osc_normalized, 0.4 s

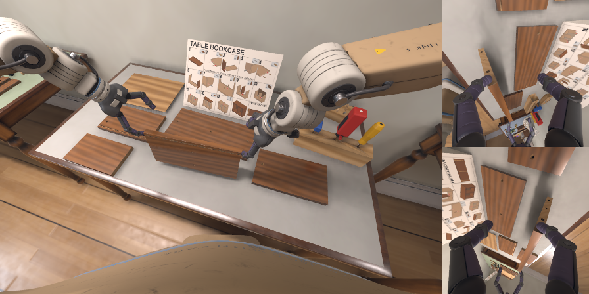R 420 -76 199, 39 26 -88, -92 18 -36, 79, tips 0 -49 146, 0 47 147. L 496 254 203, 22 -41 -88, 91 -24 34, 81, tips 0 48 146, 0 -50 147. Base. Head 1 55. Camera 92 2 630, 56 0 -83, 1 -100 0

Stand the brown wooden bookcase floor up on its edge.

[0.011, 0.004, -0.002, 0.000, 0.000, 0.000, -0.02, 0.000, 0.000, 0.000, 0.000, 0.007, -0.003, 0.021, 0.002, -0.006, -0.001, 0.000, -0.005, -0.04, 0.000, 0.000, 0.000, 0.000, 0.007, -0.004, 0.000, 0.000, 0.000, 0.000, 0.000]
